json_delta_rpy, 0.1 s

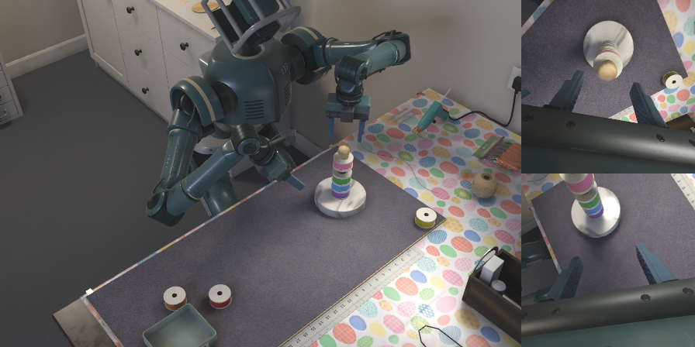R 399 -154 204, 16 57 -80, 96 -28 0, 76. L 416 22 255, -1 -1 -100, 76 65 -1, 66. Base. Camera 1290 -956 1306, -58 45 -67, 64 77 -3

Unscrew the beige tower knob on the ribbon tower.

{"left": {"position": {"x": 0.8, "y": -1.2, "z": -13.0}, "grip": 0.49}}
